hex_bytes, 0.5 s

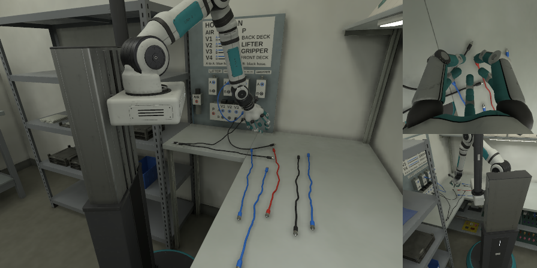R 308 403 1086, 53 81 24, 15 18 -97, 38, tips 0 -27 147, 26 -8 147, 16 22 146, -16 22 147, -26 -8 147. Base. Camera 530, -1 37 93, 100 2 0

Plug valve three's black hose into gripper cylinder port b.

8497F0B74794779817CD180080580A8018088068087FA8057FE8078038087FE804800800800
